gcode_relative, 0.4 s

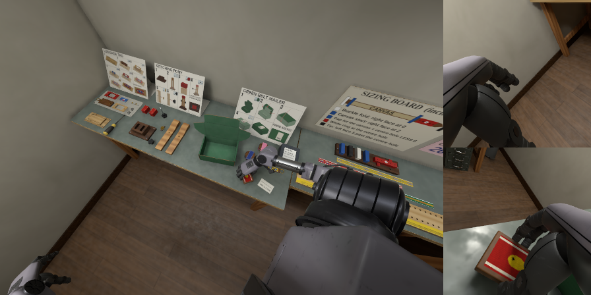R 244 -362 917, -6 3 -100, 57 82 -1, 59, tips 15 10 124, 24 84 125, 5 84 125, -14 84 122, -35 78 110. L 592 425 1108, 0 0 -100, -100 0 0, 96, tips 15 12 123, 26 -105 124, 5 -106 125, -16 -106 122, -40 -102 103. Base. Head -52 62. Camera 199 -51 1802, 29 -37 -88, -79 -61 0

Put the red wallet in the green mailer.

T1 G91 G1 X44.1 Y40.8 Z23.1 A0.0 B-0.1 C-23.6 S43.9
